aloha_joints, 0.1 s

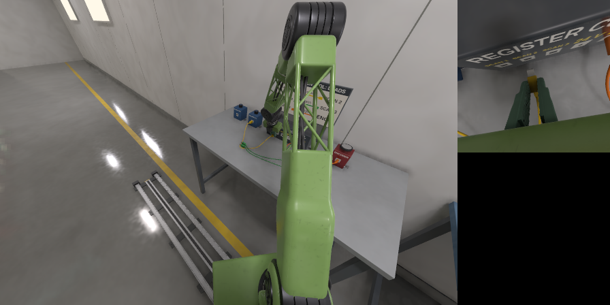R joints 12 38 109 -49 21 85, 855 -231 44, 25 -33 -91, -79 -62 0, 15. Torso joints 575. Base. Head -7 41. Camera 24 184 654, 75 -9 -66, -12 -99 0
[0.203, 0.658, 1.905, -0.860, 0.368, 1.482, 0.14, 0.575, 0.000, 0.000, 0.000, -0.121, 0.721]

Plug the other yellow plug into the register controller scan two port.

[0.207, 0.659, 1.899, -0.843, 0.366, 1.462, 0.07, 0.575, 0.000, 0.000, 0.000, -0.122, 0.721]
